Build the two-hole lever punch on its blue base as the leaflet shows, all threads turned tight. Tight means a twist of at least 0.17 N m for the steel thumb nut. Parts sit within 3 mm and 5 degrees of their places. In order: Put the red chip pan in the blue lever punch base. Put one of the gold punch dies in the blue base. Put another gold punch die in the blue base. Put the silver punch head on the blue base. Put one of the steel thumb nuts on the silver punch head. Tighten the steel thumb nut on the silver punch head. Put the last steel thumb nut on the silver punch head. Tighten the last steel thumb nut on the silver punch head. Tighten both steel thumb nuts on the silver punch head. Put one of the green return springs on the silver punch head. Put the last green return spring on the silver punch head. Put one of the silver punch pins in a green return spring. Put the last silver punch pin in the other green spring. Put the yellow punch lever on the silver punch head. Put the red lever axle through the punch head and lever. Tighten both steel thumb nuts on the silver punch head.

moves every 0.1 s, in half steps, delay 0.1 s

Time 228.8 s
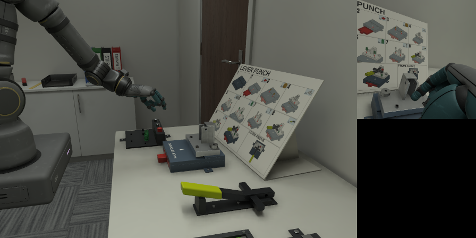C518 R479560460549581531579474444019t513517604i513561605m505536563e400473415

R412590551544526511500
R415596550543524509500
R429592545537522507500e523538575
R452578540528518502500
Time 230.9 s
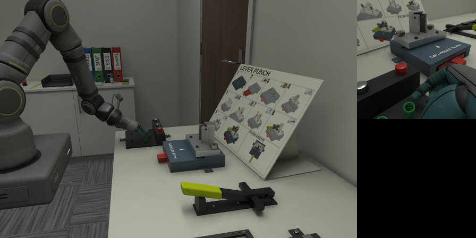C518 R467590478553571546565500424019t513517604i513561605m505536563e410489442

hold
Rt500503500i500497500
Rt500506500i500495500
Ri500495500
Rt500505500i500495500
Rt500504500i500495500
Rt500504500i500495500
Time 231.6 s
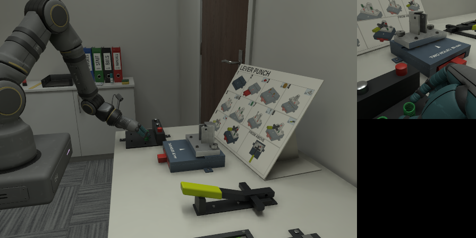C518 R467590478553571546565500424012t513522604i513557605m505536563e410489442

Ri500494500
Rt500504500i501494500
Rt500504500i501494500
Rt500502499i500497499
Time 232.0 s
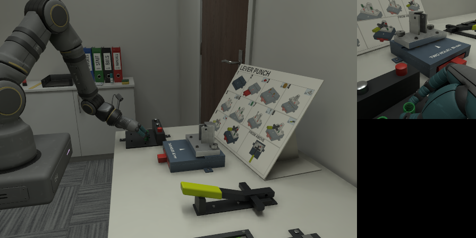C518 R467590478553571546565500424005t513526605i513551606m505536563e410489442

Rt500506498i500494497m500500498
Ri501493497m500500497
R501494498t500508498i501492498
R501470498t501508498i501493498m500500497
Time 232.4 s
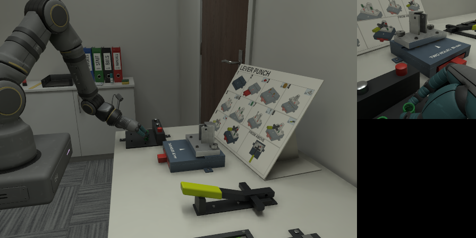C518 R467590478553571546565500424004t513526604i513549605m505537561e410489442

R505438493500502500500m500500497
R518412481500504500500
R537402462500508500500
R560418440500510500500m500500497
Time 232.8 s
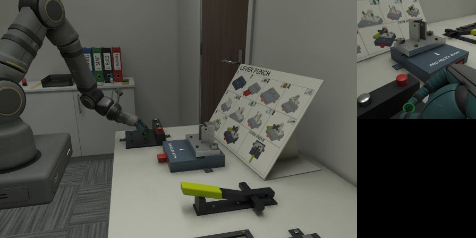C518 R467585478554571546565500424004t513526604i513549605m505537558e408485437

R578440421500514500500
R590466407500516500500
R597484402500518500500
R598494400500518500500
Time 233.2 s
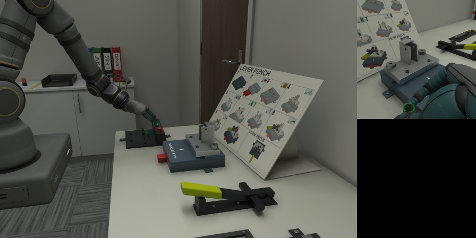C518 R476573469556571543561500421004t513526604i513549605m505537555e407479427

R599498399500518500500
R599498399500518500500
R598498400500518500500
R594500402500518500500
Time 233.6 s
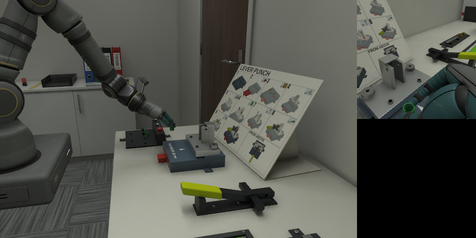C518 R493572451560571537552500415004t513526604i513549605m505537555e412479424

R587504412500516500500
R569516431501512498500
R545526454498508499500
R523526475
